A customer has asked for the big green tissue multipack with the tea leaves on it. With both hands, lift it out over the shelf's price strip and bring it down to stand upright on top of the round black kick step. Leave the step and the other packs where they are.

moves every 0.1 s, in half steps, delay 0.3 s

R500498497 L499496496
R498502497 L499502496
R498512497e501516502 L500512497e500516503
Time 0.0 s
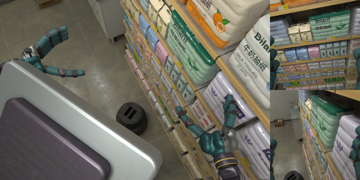C566 R573719320489525596599497512201t500381732i537616735m500616735r463616735e512616209 L410700388587521544541517410202t500620732i537383734m500383734r463383734e369619264

R499526496e500532500 L500528497e498532501
R500542497e504544499 L500542497e500544503
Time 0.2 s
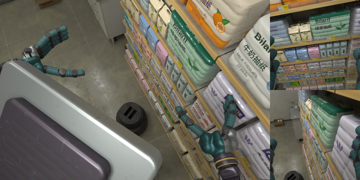C566 R573720320489525596599497512201t500381732i537616735m500616735r463616735e512616209 L410701388587521544541517410202t500620732i537383734m500383734r463383734e369619264

R500550497e514546502 L499548496e497544507
R500550497e512544503 L499548496e497544507
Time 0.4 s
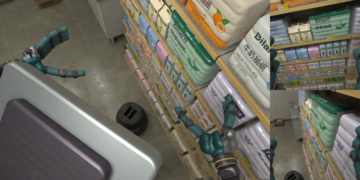C566 R573723320489525596599498512201t500381732i537616735m500616735r463616735e512619209 L411704388587521544541517410202t500620732i537383734m500383734r463383734e368622264

R500542497e504542502 L500542497e498542504
R499536496e497542500 L499538498e500542500
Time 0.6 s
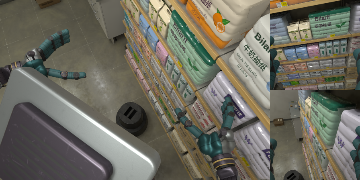C566 R573728320489525596599497512201t500381732i537616735m500616735r463616735e513624209 L410709388587521544541517410202t500620732i537383734m500383734r463383734e368627264

R498538497e499542498 L498538497e500542500
R498538497e500542500 L498538497e500542500
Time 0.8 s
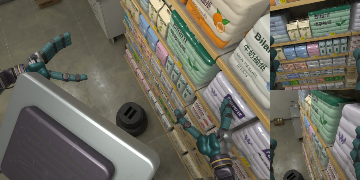C566 R573734320489525596599497512201t500381732i537616735m500616735r463616735e514629209 L411714388587521544541517410202t500620732i537383734m500383734r463383734e368632265

R500538497e500542500 L499536496e500542500
R500540497e500542500 L500538497e500542500
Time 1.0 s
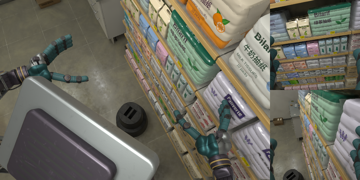C566 R573738320489525596599497512201t500381732i537616735m500616735r463616735e513633209 L410719388587521544541517410202t500620732i537383734m500383734r463383734e368636265

R500538497e500542500 L500538497e500542500
R499530496e492542499 L500530497e502542496
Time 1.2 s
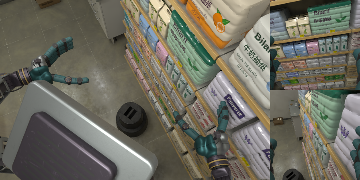C566 R573742320489525596599497512201t500381732i537616735m500616735r463616735e513637209 L410723388587521544541517410202t500620732i537383734m500383734r463383734e368640265

R499516496e489532498 L499516496e503532493
hold
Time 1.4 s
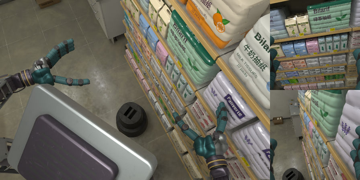C566 R573747320489525596599498512201t500381732i537616735m500616735r463616735e513642209 L410728388587521544541517410202t500620732i537383734m500383734r463383734e368645265

hold
L500498497
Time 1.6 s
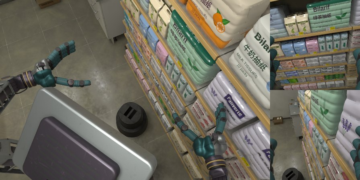C566 R573749320489525596599498512201t500381732i537616735m500616735r463616735e512646209 L411730388587521544541517410202t500620732i537383734m500383734r463383734e368649264

hold
hold
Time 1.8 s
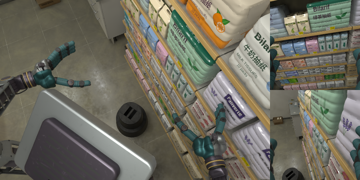C566 R573749320489525596599497512201t500381732i537616735m500616735r463616735e511646209 L410730388587521544541517410202t500620732i537383734m500383734r463383734e369649263

R491500511495500503500 L515500507505502504500
R480502527489498508500 L530504518509506509500
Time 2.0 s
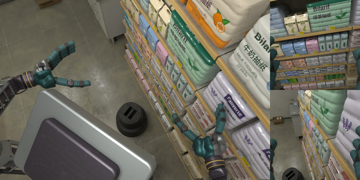C566 R573749320489525596599497512201t500381732i537616735m500616735r463616735e511646209 L410730388587521544541517410202t500620732i537383734m500383734r463383734e369649264

R468504548482498513500 L549508531512508513500
R457504563479498515500 L562512542516510518500
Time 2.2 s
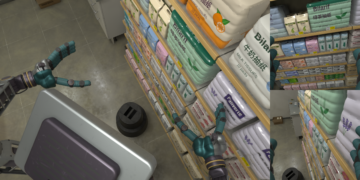C566 R572749321489526596599499512201t500381732i537616735m500616735r463616735e511646209 L412730388587521544540518410202t500620732i537383734m500383734r463383734e368649264

R446504573473498517500 L573514551520512520500
R438502579471500518500 L580514556524514523500
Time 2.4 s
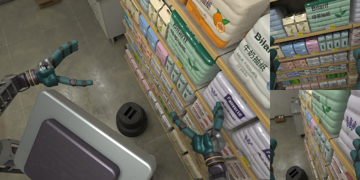C566 R569750326486531594599505513201t500381732i537616735m500616735r463616735e510646209 L416731391588523542536524410202t500620732i537383734m500383734r463383734e367649267

R435500584470502517500 L581516558525512524500
R433500585473504514500e497498512 L578518557525512524500
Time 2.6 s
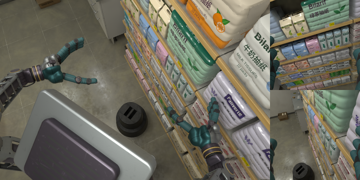C566 R563751334482539590598513514201t500381732i537616735m500616735r463616735e508646208 L424733397588527539529533410202t500620732i537383734m500383734r463383734e366650271

R436498585475506510500e503498518 L576516558524512523500
R437498587480510507500e514498519 L575518560524512523500
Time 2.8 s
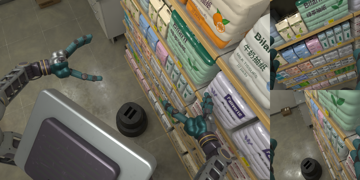C566 R556752344479548585597522512201t500381732i537616735m500616735r463616735e508646209 L433736403588531536520543412202t500620732i537383734m500383734r463383734e365651277

R443498592485514503500e522498521 L576518561526512523500
R450500595490520497500 L576518561526512523500
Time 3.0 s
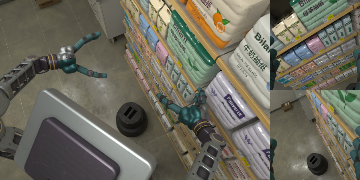C566 R550753353478555581596528507201t500381732i537616735m500616735r463616735e508645211 L441738410588535533511551415202t500620732i537383734m500383734r463383734e365652284

R464500597499524491500 L572520562524512523500
R474496590508528487500 L566516558522512521500
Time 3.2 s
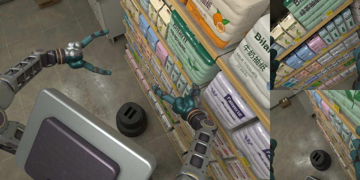C566 R544754363480560577595530501201t500381732i537616735m500616735r463616735e511645213 L449741416587539531501559420202t500620732i537383734m500383734r463383734e365654291

R488490558510520490500 L546510541518506514500
R495488521508512494500 L524502517510500507500
